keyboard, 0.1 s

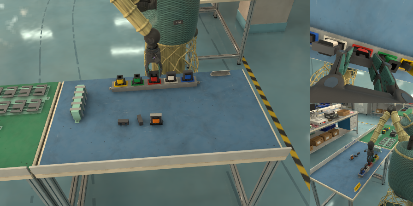R -40 922 1201, 0 100 0, -100 0 -6, 54. Base. Camera 1027, -3 70 71, 100 4 0

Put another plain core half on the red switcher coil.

> f3 x10
